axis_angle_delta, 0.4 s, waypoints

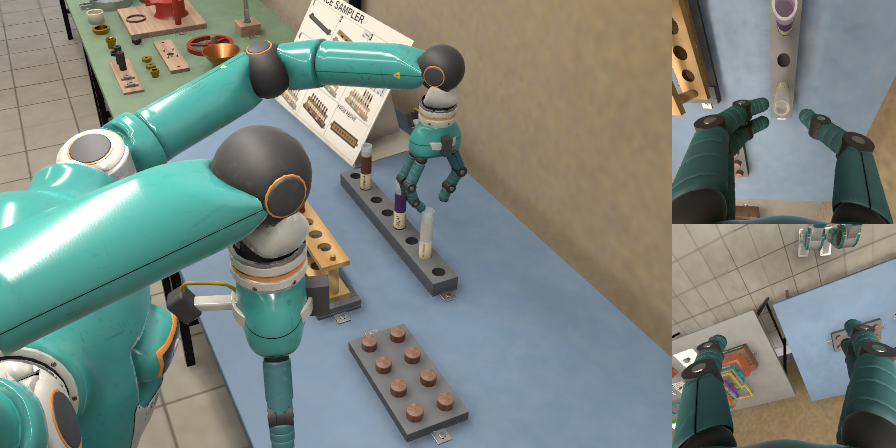R 328 -293 344, 0 0 -100, 0 100 0, 126, tips 0 -75 146, 12 74 147, -12 74 147. L 601 284 156, -1 -1 -100, 96 29 -1, 33, tips 0 26 145, 12 -24 147, -12 -24 147. Base. Camera 336 -743 856, 8 81 -58, 99 -11 -1

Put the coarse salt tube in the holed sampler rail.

right position: -0.1 0.0 0.0; rotation: 0.37 -0.22 -0.90 0.1
left position: 0.0 0.0 -0.6; rotation: 0.10 -0.99 0.09 0.2; gripper: 3.3; thumb: 0.0 -0.1 0.0; index: 0.0 0.0 0.0; middle: 0.0 0.0 0.0
base: 0.0 0.0 0.0
